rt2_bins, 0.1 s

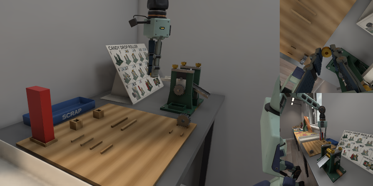R 466 -116 189, 3 -2 -100, 76 -65 4, 23. Base. Camera 150 548 312, 47 -84 -28, -87 -49 3

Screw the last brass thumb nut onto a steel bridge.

0 118 114 132 125 128 157 232 128 128 128
